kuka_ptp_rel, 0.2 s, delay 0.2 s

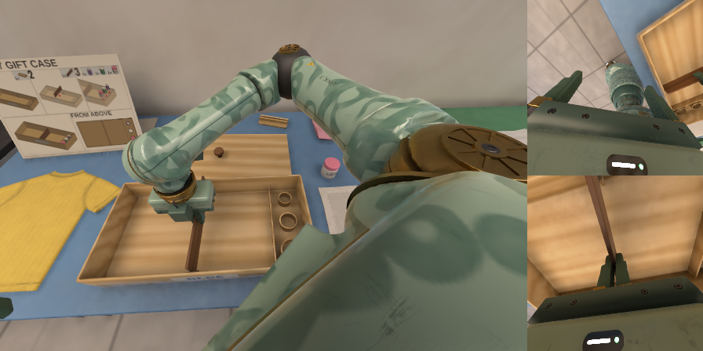R joints 98 32 -98 121 114 -100 166, 393 -95 77, -1 0 -100, -70 -71 0, 5. L joints 130 52 -102 129 -103 106 -139, 381 198 232, 1 0 -100, -1 -100 0, 110. Torso joints 263. Base. Head -48 52. Camera 148 -56 491, 41 -46 -79, -74 -67 0

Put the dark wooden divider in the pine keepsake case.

R: PTP_REL {A1 -0.30, A2 -0.03, A3 -0.08, A4 -0.19, A5 -0.37, A6 0.12, A7 -0.16}
R: GRIP(0.0)
